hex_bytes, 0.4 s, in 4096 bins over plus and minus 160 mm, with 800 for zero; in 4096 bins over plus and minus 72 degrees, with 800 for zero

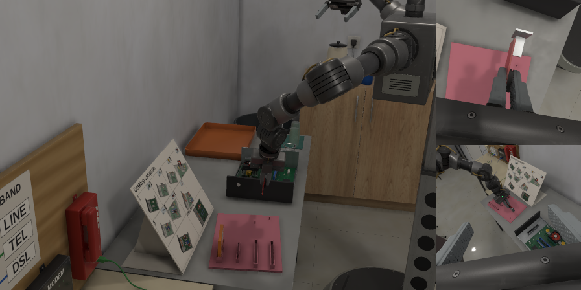R 427 226 1957, -59 50 -64, -73 1 68, 110. L 168 732 1597, -3 94 34, 99 8 -12, 8. Base. Camera 893, 0 35 94, 100 -1 0

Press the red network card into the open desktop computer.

800800800800800800000C799129867E2806820FFF800800800
